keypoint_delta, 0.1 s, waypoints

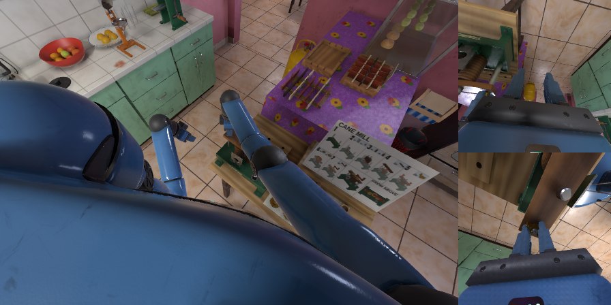R 3 715 482, 0 100 0, -5 0 -100, 19. L -200 717 456, 27 90 33, -77 0 63, 41. Base. Camera 1731, 0 89 45, 100 0 0

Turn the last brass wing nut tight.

R500500500508500479491500520 L499500498501499503501500503 B500500500
